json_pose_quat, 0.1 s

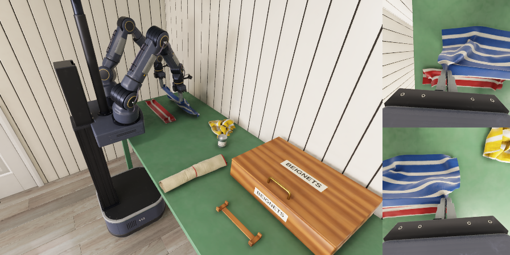R 472 -62 163, 9 0 -100, 0 -100 0, 3. L 471 250 164, 10 0 -100, 0 -100 0, 3. Base. Camera -169 -1231 794, 44 71 -55, 85 -53 -1
{"right": {"position": [0.472, -0.062, 0.163], "rotation": [0.002, -0.999, 0.002, -0.048], "gripper": 0.003}, "left": {"position": [0.471, 0.250, 0.164], "rotation": [0.001, -0.999, 0.001, -0.048], "gripper": 0.003}, "base": [0.000, 0.000, 0.000]}

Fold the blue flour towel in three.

{"right": {"position": [0.455, -0.062, 0.152], "rotation": [-0.001, -1.000, 0.002, -0.029]}, "left": {"position": [0.455, 0.250, 0.152], "rotation": [-0.002, -1.000, 0.001, -0.029]}}
